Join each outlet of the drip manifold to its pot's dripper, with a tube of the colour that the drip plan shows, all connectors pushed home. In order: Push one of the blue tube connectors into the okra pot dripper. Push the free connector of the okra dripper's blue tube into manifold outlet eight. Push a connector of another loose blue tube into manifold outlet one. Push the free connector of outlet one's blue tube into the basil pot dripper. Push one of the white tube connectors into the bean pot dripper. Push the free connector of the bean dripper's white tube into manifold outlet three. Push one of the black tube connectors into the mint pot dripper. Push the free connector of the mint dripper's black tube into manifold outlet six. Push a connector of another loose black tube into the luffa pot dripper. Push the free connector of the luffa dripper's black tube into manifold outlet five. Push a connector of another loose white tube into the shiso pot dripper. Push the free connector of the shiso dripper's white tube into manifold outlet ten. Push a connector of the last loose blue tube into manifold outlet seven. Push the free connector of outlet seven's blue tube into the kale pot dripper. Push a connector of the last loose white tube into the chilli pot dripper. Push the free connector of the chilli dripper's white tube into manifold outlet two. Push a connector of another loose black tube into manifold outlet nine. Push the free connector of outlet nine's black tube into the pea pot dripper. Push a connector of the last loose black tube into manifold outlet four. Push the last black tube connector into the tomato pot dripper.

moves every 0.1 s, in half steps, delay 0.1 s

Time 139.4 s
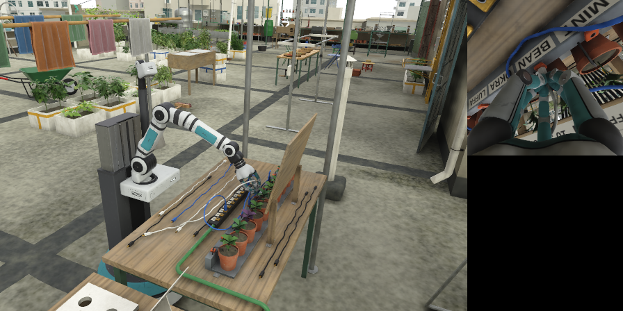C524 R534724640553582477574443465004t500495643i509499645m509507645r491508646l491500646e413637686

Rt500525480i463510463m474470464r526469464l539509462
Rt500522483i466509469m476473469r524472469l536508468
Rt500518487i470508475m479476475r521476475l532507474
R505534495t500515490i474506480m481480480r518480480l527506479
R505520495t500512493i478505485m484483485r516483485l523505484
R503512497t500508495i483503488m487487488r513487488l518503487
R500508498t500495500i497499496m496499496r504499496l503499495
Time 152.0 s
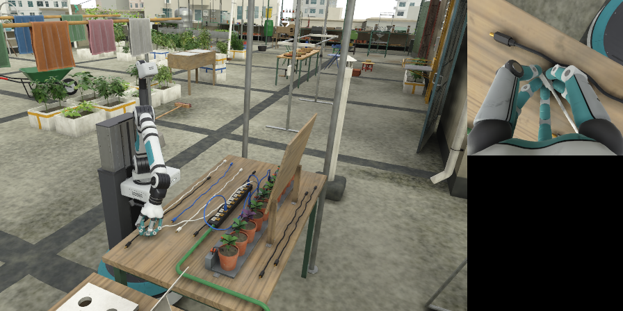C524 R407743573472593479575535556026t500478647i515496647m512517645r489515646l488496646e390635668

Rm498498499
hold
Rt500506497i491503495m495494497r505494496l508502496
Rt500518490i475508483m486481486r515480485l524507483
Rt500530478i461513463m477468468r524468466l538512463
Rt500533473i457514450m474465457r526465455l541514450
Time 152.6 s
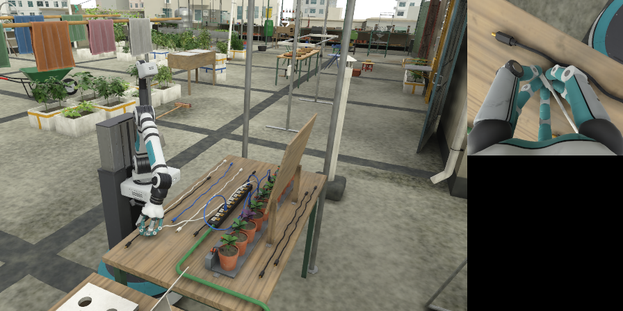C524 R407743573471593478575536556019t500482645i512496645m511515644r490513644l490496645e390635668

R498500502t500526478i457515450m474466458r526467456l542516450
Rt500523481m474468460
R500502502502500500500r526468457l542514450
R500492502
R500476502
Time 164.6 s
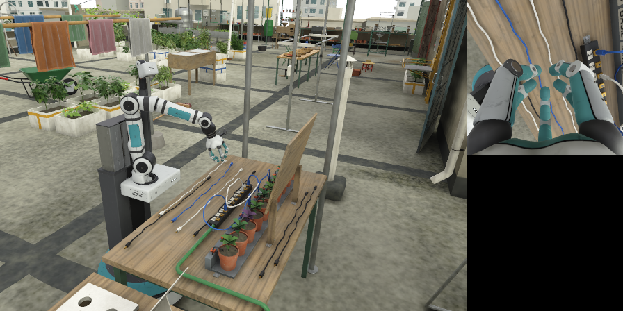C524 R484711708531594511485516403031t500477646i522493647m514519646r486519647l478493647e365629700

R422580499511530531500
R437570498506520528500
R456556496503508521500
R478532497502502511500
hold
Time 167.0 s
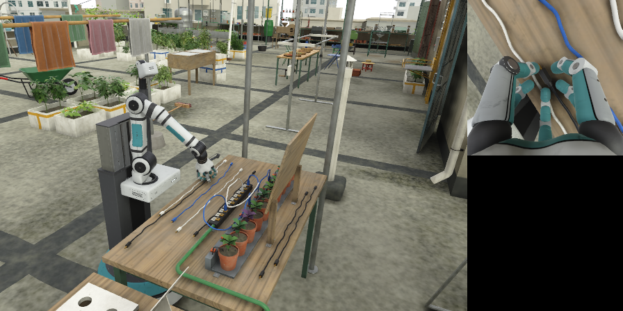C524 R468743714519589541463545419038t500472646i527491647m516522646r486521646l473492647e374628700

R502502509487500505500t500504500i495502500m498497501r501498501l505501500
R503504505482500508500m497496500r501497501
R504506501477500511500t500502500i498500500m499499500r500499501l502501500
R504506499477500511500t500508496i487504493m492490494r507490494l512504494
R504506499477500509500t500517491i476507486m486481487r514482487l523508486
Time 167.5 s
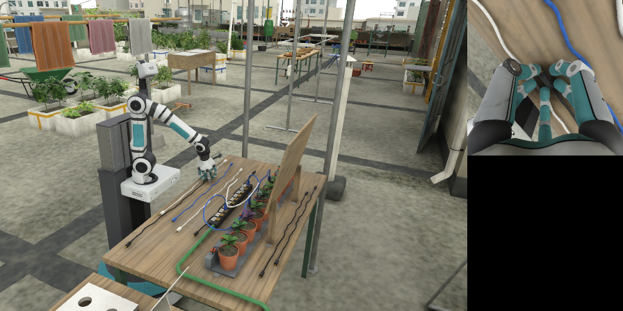C524 R468744715511596524459527413029t500476646i522493646m513518646r486518646l478493646e376628700

R500506500480500508500t500521488i471509481m483477482r517478482l528509481
R498502500489500506500t500514493i486505491m489486490r511486490l515505491
R498506498t500505498i495502497m493492494r507492494l506501497
Rt500506497i494501497m492491493l506501497
Rt500507497i493502497m491490492r509490493l507501497
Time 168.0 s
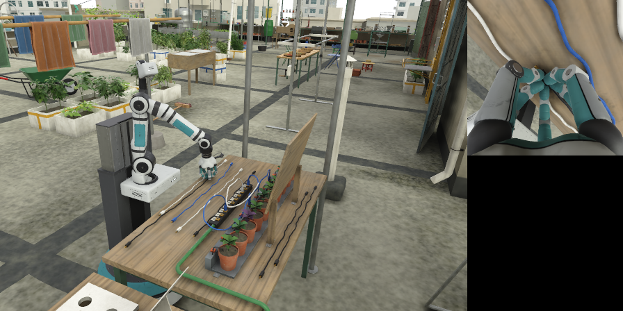C524 R469744715508598516459517411016t500484642i509498639m510512643r490512643l490498639e378628700

Rt500504499i496501499m493493495r507493495l504500499
Rt500502500i500500501m495496497r505496497l500499501
R498508498500500500500t500500501i503499502m497498498r503499498l498498502
R497504497509500496500t500498501i505498503m498500499r502500499l496498503
R497500495518500492500t500497502i506498503m499501500r501502500l495498503
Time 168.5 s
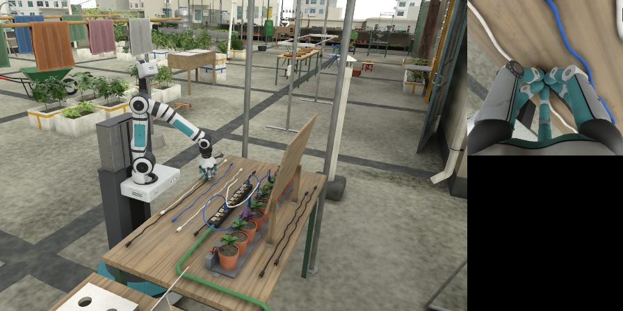C524 R469744715509598519459521411016t500483643i511497641m510512643r490512643l489496641e377628700

R495498493525500489500t500496502i505498503m500502501r500502501l495498503
R495498493523500489500i504499502r499503502l496499502
R497498495514500493500t500499501i501499501r500501501l498499501
Ri501500501m500501501r500501501
Rm500501501
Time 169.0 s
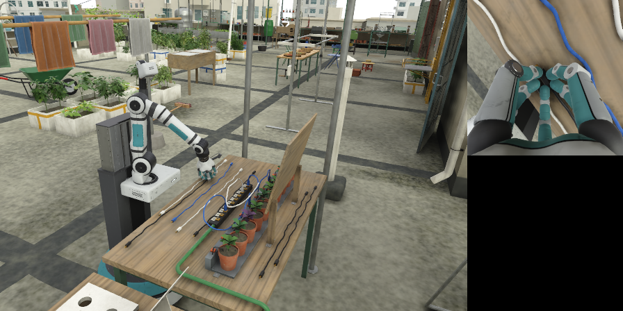C524 R468743714516593533461537415020t500480645i516495644m510513644r489514644l484495644e375628700

hold
hold
Rt500503499i496501499m498497499r502497499l503501499
hold
hold
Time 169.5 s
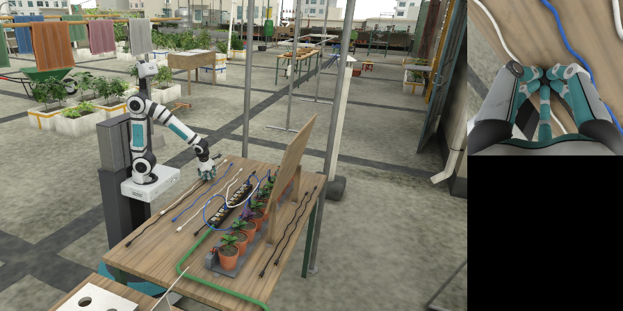C524 R468743714515593533461536415019t500481645i515495644m510513644r489513644l485495644e375628700

Rt500502500i498501499m498498499r502498499l502501500
Rr502499499
Rt500502499i497501498m497498498r503498498l503501499
Rt500503499i496501498m496496498r504496498l504501498
Rt500504498i495501497m495495497r505496497l505502497
Ri495502498m495495497r505495497l505502498
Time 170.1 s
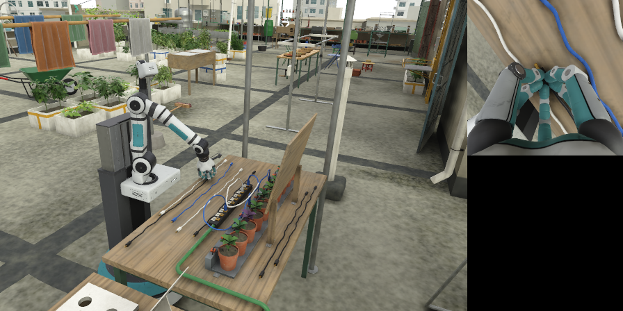C524 R468743714515593533461536415013t500485644i510496642m509510644r490511643l489496642e375628700

Rt500503498i495502497m494495496r506495496l505502497
R498498500t500504498i495502497m494494495r507494495l505502497
Ri494503496m493493494r507493495l506502496
Rt500505498i493503496m492492494r508493494l506503496
R498490500t500505497i492503495m491491493r508492493l507503495
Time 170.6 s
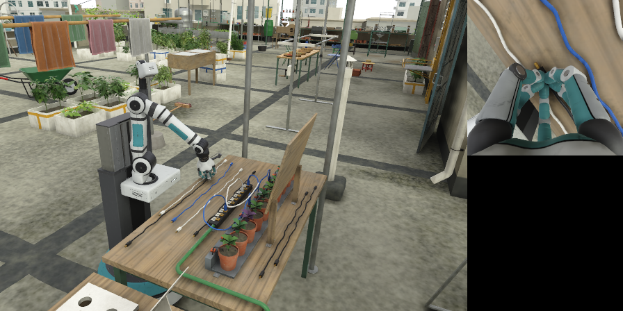C524 R468743715515593533461536415010t500487643i508497642m509509643r491509643l491497642e374628700

R498476500t500506496m491491492r509491492l508503494
R498456500t500506496i491504494m490490491r510490492l509503494
R498440498t500507496i490504493m490489490r510490491l510504493
R498450498t500507496i489504492m489488490r511489490l511504493
R498478498t500508495i488505491m488488489r512488489l512504492
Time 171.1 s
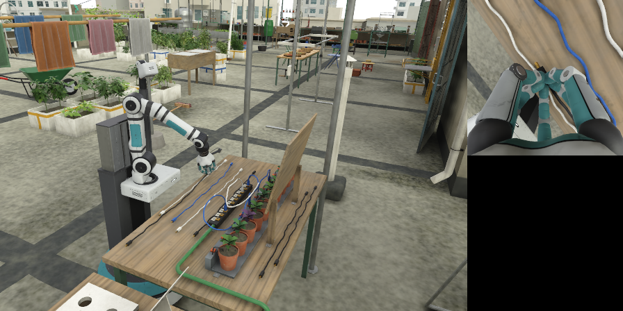C524 R468733715516593533461536415009t500488642i508497641m509509643r490509643l492497641e369628700

Rt500509495i487505491m488487488r512487489
Rt500507496i489504493m489489490r511489491l510504494
R498498500t500511494i485505489m486484486r514485487l515505490
Rt500512493i484506488m485483485r515484485l516506488
R498510498t500513492i482506487m484482484r515483484l517506487
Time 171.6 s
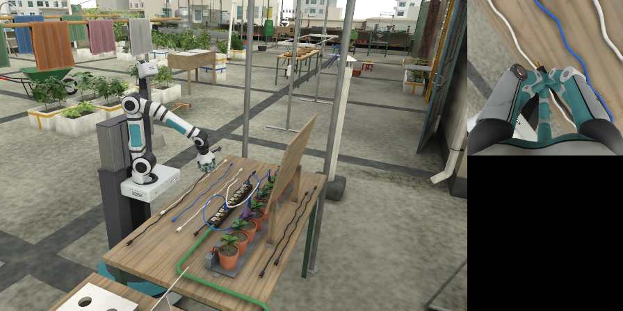C524 R468732715515593533461536415008t500489642i507497641m509508644r491509643l493497641e368628700

R500524498t500513491i481506486m483481482r516482483l519506486
R500530498t500514491i480507485m483481481r517481482l520506485
R498530500t500515490i479507484m482480480r517480481l521507484
R496530499i478507483m482479479r518479480l522507483
R498530498t500516488i477508481m481478477r519478478l523507481
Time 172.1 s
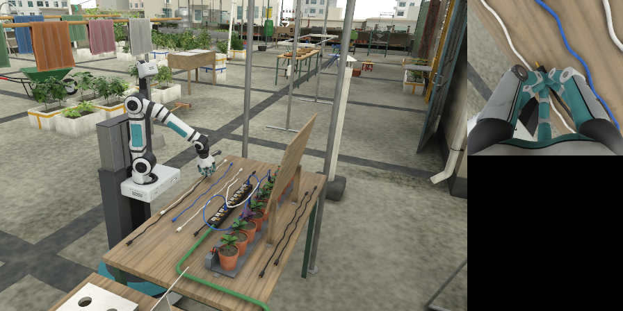C524 R468740715515593533461536415007t500490643i507498642m509508644r491508644l493498642e372628700

R498520498t500517488i476508480m480477476r519478477l524508480
Rt500518487i475508479m480476475r520477475l524508479
Rt500518487i475508478m479476473r520476474l525508478
Rt500519486i474509477m479475472r521476473l526508477
R498498498500500500500i473509476m478474471r521475472l527509476
Rt500520485i472509475m478474470r522474471l527509475
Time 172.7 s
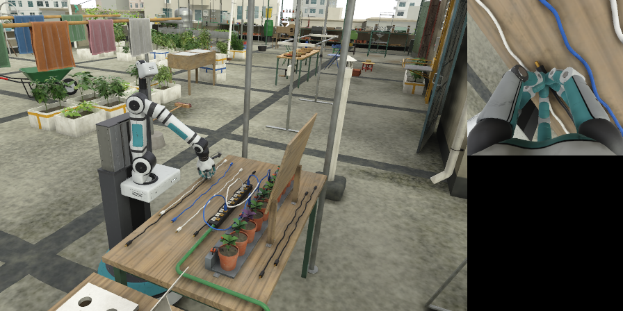C524 R468742715516593533461537416007t500490642i507498642m509508644r491508644l493498641e374628700

Rt500520484i472510474m477473469r523474470l527510474
R498500500i472510473m476473468r524473469l528510473
Rt500520483i472511472m475472467r525473468l528510473
Rt500515488i478509480m478477475r522477476l522509481
R498502500t500509493i485507488m481482483r518483483l515507488
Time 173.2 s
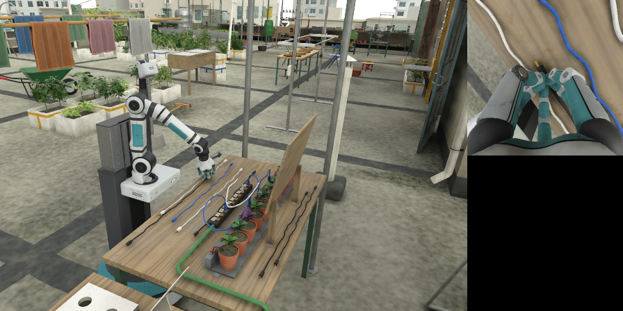C524 R468742715516593533461537416006t500491642i507498641m509508645r491508644l493498641e373628700

R498504500t500503497i493505494m486489490r514489490l507505494
Rt500497500i501503500m491495495r509496495l499502500
Rt500493502i508501504m494501499r505501499l492500504
Ri508501504
Rl493501503
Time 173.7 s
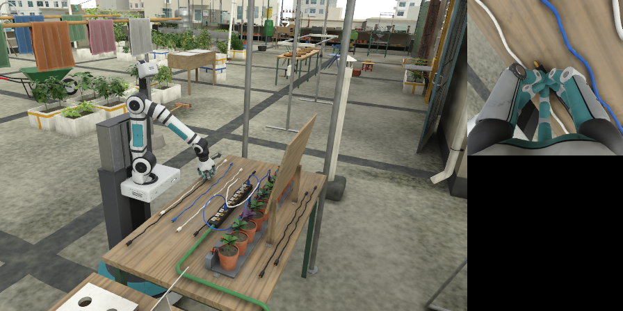C524 R468743715516593533461537416011t500486643i508498642m508510646r491510645l492498642e374628700

Rt500512494i487507490m484484486r516485487l513507490
Rt500510495i488505491m487487488r514488489l512505491
Rt500498500i501500498m495499495r505499495l499500498
Rt500483505i517496504m505511500r497511500l483496505
Rt500481505i520494505m507514501r494514501l480494506
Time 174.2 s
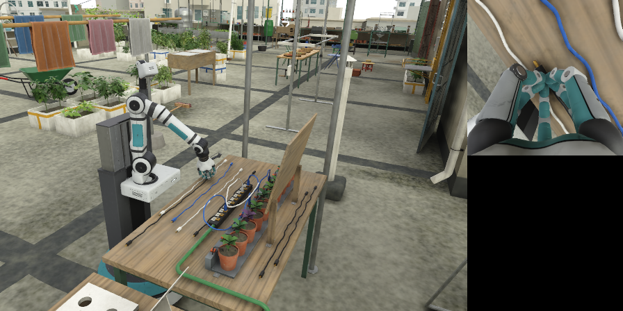C524 R468743715516593533461537415008t500489641i509498642m508509645r491509645l491498641e374628700

Rm509515502r492515502
Rt500494501i508496502m507509502r494509502
Rm503503501r497503501
Rl499499500
Rm501500500
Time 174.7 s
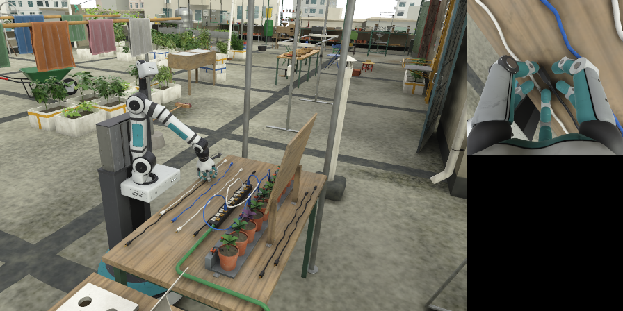C524 R468743715516593533461537415042t500470646i528492647m516524646r484524646l472492647e374628700

Rt500501500r498500500
Ri499499500m502500500l501499500
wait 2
R497478495495500503500t500501500i498500500m499499500r500499500l502501500
R495456493489500506500t500504500i495502500m497497500r502497500l505502500
R491440484482500508500
R487440475479500512500t500504500m497496500r503497500
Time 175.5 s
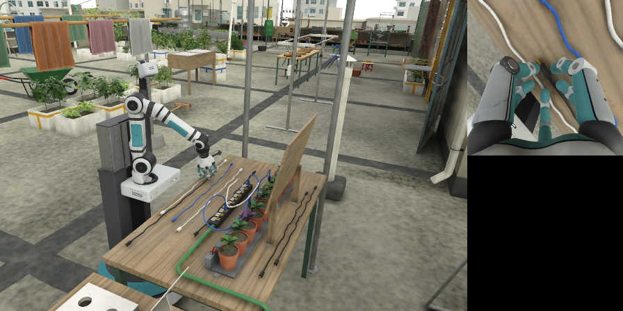C524 R468737714513595528460531414038t500473646i525492647m516522646r483522646l475492647e371628700

R488472473481500510500t500502499i495502498m497496498r503497498l506502497
R491508477486500507500t500512495i483506491m490486492r511486492l518506491
R493516486t500501500i500500501m500500501r501499500l500499500
R497506493498500502500t500504498i493502497m496494497r504494497l506502497
R498500498t500495503i509497504m505506504r495506504l491497504
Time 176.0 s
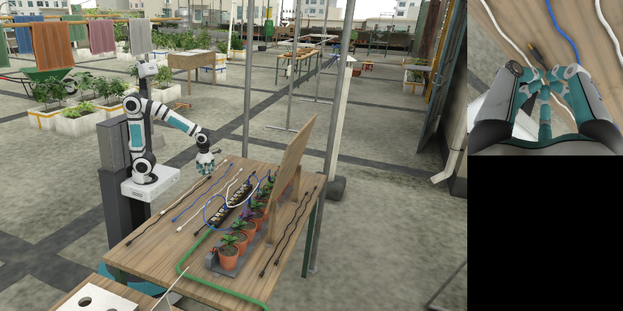C524 R465733708507599515458517411020t500481644i515495644m510514644r490514643l485495643e369628700

Ri506498502r497504503l494498503
Rm504505503
Rt500498501
R504508511
R513522532500502500500
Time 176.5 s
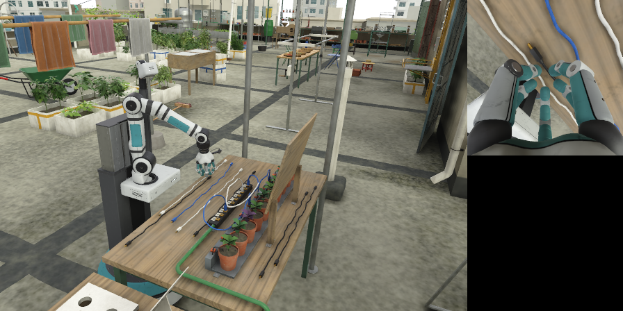C524 R465734708507599515458516411030t500477646i522493646m514518646r487518646l478493647e369628700

R518530539
R515528532500502498500
R510522521
R504520511
R501522504
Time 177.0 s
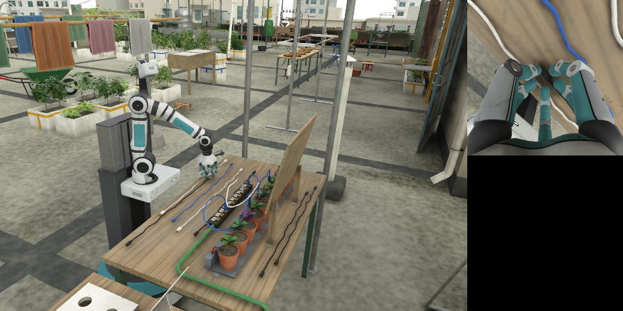C524 R469741716507599515457516411030t500476647i522493646m514519647r487518646l478493647e376628700

R498522500
R498516498
hold
hold
Rt500501500r499502501
Rm500502501
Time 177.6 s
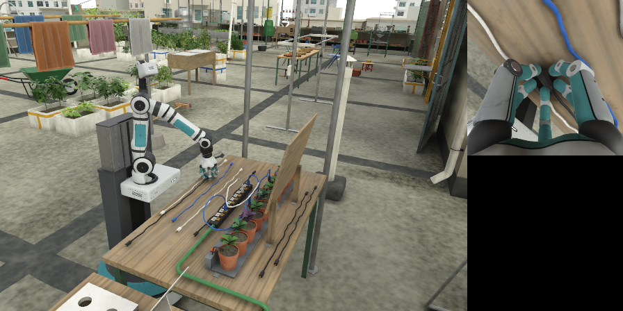C524 R469744717507599515457517411030t500476647i522493646m514518646r487518646l478492647e379628700

hold
R498508500m501502501
Rr499503501
R498510500m501502501l499501500
hold
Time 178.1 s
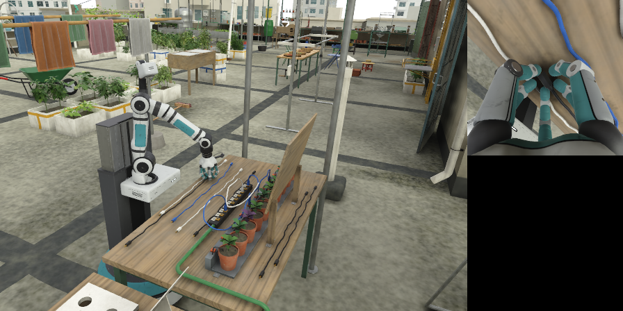C524 R469744717507599515457517411030t500476647i522493646m514518646r487518646l478493646e379628700

Rm501503502r499503502
Rt500501499
hold
hold
R498512498t500501500r499504502
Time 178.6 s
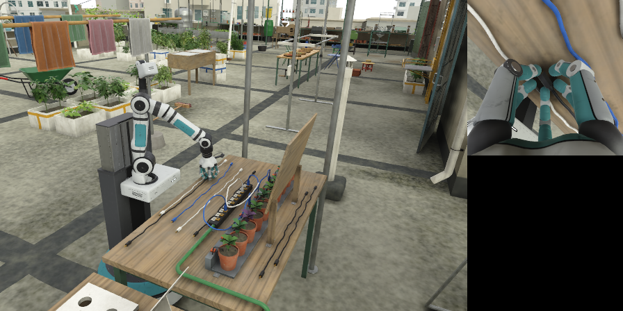C524 R469744717507599515457516411030t500477646i522493646m513518646r487518646l478493646e379628700

Rt500499500i497501500m499499501r501499501l502501500
Ri496501500m498497501r502498501l504502500
R498512500r502497501
Ri496501500m499499500r500501500l500501500
Ri496501500m500502500r499502500
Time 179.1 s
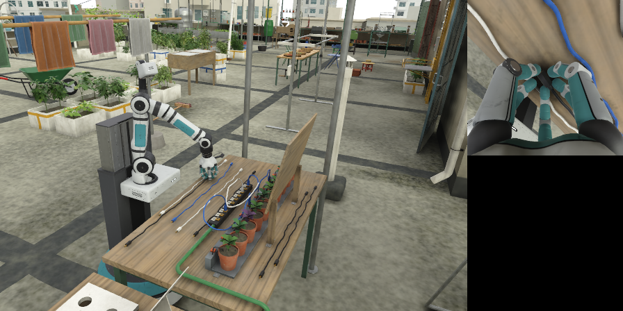C524 R469744717507599515457516411027t500475646i519494646m512515646r488516646l479492647e379628700

Ri496501500
Ri496501500
Ri495502500
Rm501502501r499502501
hold
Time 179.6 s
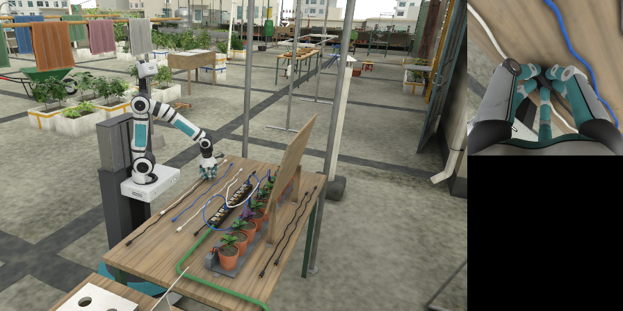C524 R469744717507599515457517411028t500475646i514496647m512516645r488517645l478493646e379628700

Rt500502499i496501497m498499499r501499499l503501499
hold
R498510498505500497500
R497504495514500493500m499499500r501499500
R497502493523500489500
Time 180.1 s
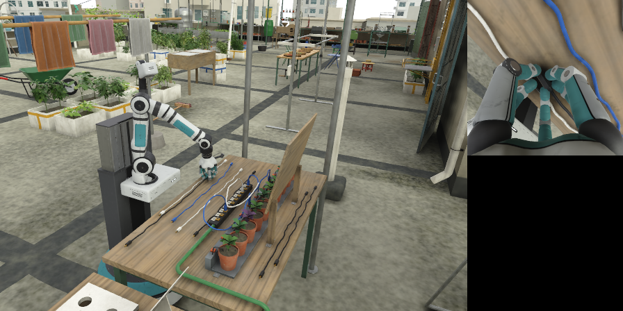C524 R469745717508598518458520412027t500476646i513496646m511515645r488516645l479493646e379628700

R495500493525500487500t500502500
R497500495519500490500i498501499
R498502498510500494500
hold
hold
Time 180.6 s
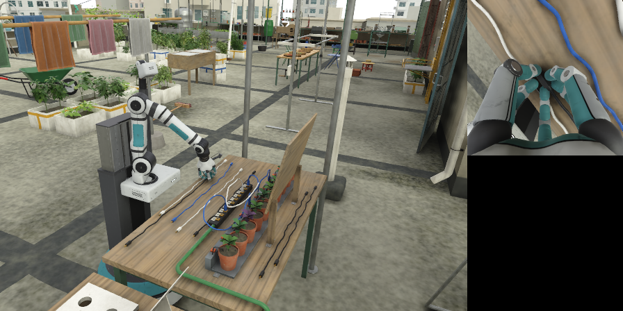C524 R469744716516593533460536416025t500476646i512496645m511515645r488515645l481494645e375628700

Rt500505498i493502497m497496498r504496498l505502498
Rt500517490i477508484m487482487r514482487l521507487
Rt500530479i463512465m478470469r524470469l536512469
Rt500535472i459514452m474466457r528465456l538512461
Rt500531475i459514451m475467458r528466457l538513459
R498498498r527467459
